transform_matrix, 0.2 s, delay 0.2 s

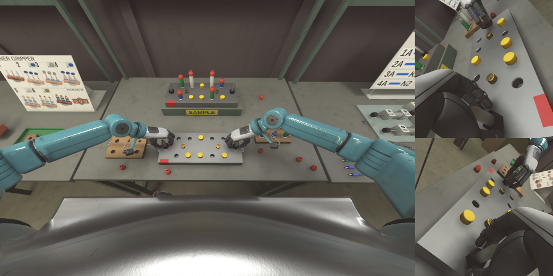R 393 -137 56, 1 -1 -100, 6 100 -1, 35, tips 15 22 124, 24 71 125, 6 72 125. L 397 200 58, -1 1 -100, -42 91 1, 34, tips 16 -22 124, 24 -71 125, 6 -71 125. Base. Head 0 60. Camera 97 0 637, 50 0 -87, 0 -100 0
right matrix: -0.998 0.064 0.006 0.393 0.064 0.998 -0.014 -0.137 -0.007 -0.014 -1.000 0.056; gripper: 0.035; thumb: 0.015 0.022 0.124; index: 0.024 0.071 0.125; middle: 0.006 0.072 0.125
left matrix: -0.909 -0.416 -0.006 0.397 -0.416 0.909 0.005 0.200 0.003 0.007 -1.000 0.058; gripper: 0.034; thumb: 0.016 -0.022 0.124; index: 0.024 -0.071 0.125; middle: 0.006 -0.071 0.125
base: 0.000 0.000 0.000
head: -0.001 1.045

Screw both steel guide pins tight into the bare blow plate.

right matrix: -0.767 -0.642 0.002 0.393 -0.642 0.767 -0.004 -0.136 0.001 -0.004 -1.000 0.056; gripper: 0.034; thumb: 0.015 0.022 0.123
left matrix: -0.385 -0.923 0.003 0.397 -0.923 0.385 -0.002 0.198 0.001 -0.004 -1.000 0.058; thumb: 0.015 -0.022 0.124
